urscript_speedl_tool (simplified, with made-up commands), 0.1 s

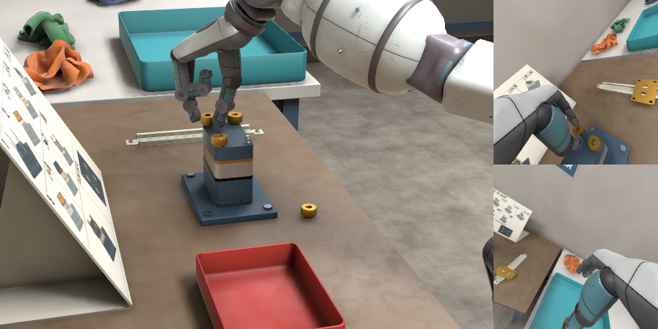R 58 140 1795, 0 100 0, -99 0 -13, 119, tips 21 -14 152, 30 130 154, 6 130 155. L -60 449 1223, 0 100 0, 94 0 -34, 10, tips 18 -36 153, 23 -78 155, 9 -54 81. Camera 585, 0 40 92, 100 -1 0

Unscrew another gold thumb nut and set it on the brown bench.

right: speedl(in_tool([0.001, 0.001, 0.000, 0.00, 0.00, 0.00]), a=5)
right: rq_move(0)
right: set_thumb([0.000, 0.000, 0.000])
right: set_index([0.000, 0.000, 0.000])
right: set_middle([0.000, 0.000, 0.000])
left: speedl(in_tool([0.000, 0.008, 0.002, 0.00, 0.00, 0.00]), a=5)
left: rq_move(232)
left: set_thumb([0.001, 0.022, 0.002])
left: set_index([-0.001, -0.016, 0.002])
left: set_middle([0.000, 0.000, 0.000])
